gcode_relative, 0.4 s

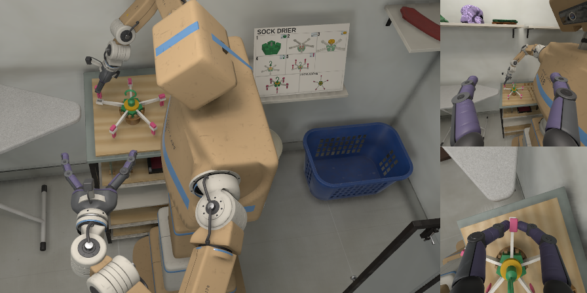R 302 -526 173, 38 -15 -91, -35 -94 1, 9, tips 0 -13 145, 0 12 146. L 275 126 672, -12 -99 -7, -99 12 6, 126, tips 0 75 146, 0 -74 147. Base. Camera 203 727 1567, -18 -54 -82, -98 19 9

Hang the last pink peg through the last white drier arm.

T1 G91 G1 X1.0 Y0.1 Z-3.8 A0.2 B0.1 C0.8 S0.0
